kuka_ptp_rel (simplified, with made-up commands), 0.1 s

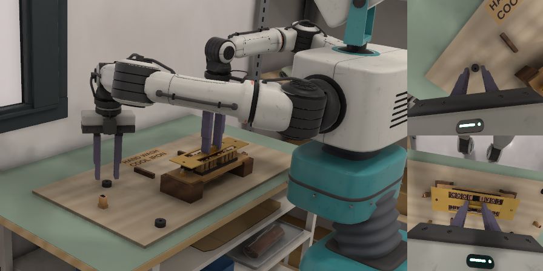R joints 100 8 -96 91 99 -85 -102, 417 31 111, 0 0 -100, -8 100 0, 40. L joints 95 37 -106 72 98 -79 1, 566 263 43, 0 0 -100, -55 -84 0, 36. Torso joints 358. Base. Camera -451 1110 615, 61 -73 -32, -75 -66 8

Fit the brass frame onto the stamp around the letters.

R: PTP_REL {A1 -0.07, A2 -0.10, A3 -0.04, A4 -0.11, A5 -0.06, A6 0.04, A7 -0.01}
R: GRIP(29.9)
L: PTP_REL {A1 -0.18, A2 -0.08, A3 0.00, A4 -0.06, A5 -0.08, A6 0.15, A7 0.04}
